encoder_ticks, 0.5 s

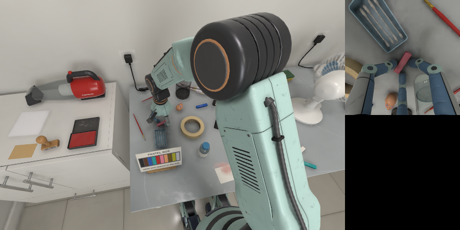R joints -21 29 100 -6 42 3, 444 175 15, -3 -1 -100, 93 37 -4, 31, tips 0 -23 147, 21 12 147, -21 12 147. Torso joints 147. Base. Head -10 56. Camera 53 197 635, 55 -10 -83, -17 -98 0
1814,2380,3185,1979,2531,2085,31,0,-23,147,21,12,147,-21,12,147,147,0,0,2048,1934,2684

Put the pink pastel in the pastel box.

1814,2381,3184,1980,2532,2084,0,0,-12,143,8,5,142,-8,5,142,147,0,0,2048,1933,2684
